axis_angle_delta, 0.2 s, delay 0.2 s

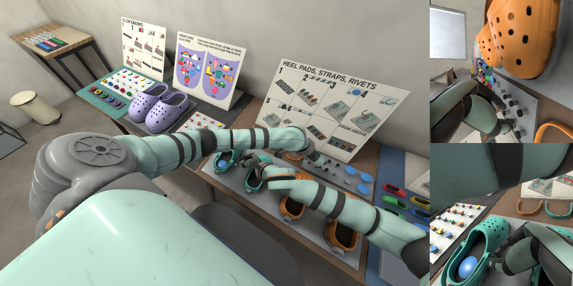R 353 143 46, -31 74 -60, 94 16 -29, 1, tips 13 29 105, 14 50 106, 5 37 55. L 532 -100 42, 60 -15 -79, 25 97 0, 11, tips 13 -23 104, 13 -56 105, 5 -37 62. Base. Camera 94 42 595, 43 35 -83, 57 -82 -5

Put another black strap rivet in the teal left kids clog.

right position: 0.1 0.0 -0.2; rotation: 0.01 -0.98 0.18 0.2; gripper: 0.0; thumb: 0.1 0.8 -0.2; index: 0.1 -0.6 -0.2; middle: 0.0 0.0 0.0
left position: 0.0 0.1 -0.1; gripper: 1.0; thumb: 0.0 0.0 0.0; index: 0.0 0.0 0.0; middle: 0.0 0.1 0.0
base: 0.0 0.0 0.0
